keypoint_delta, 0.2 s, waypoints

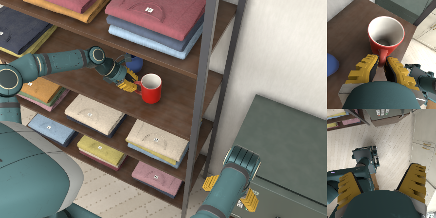R 179 956 386, 0 100 0, 89 0 -45, 87. L -115 1111 907, 70 71 -5, -6 0 -100, 10. Camera 1208, 0 82 58, 100 0 0

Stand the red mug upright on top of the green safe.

R500500500 L499500500502498505502498494
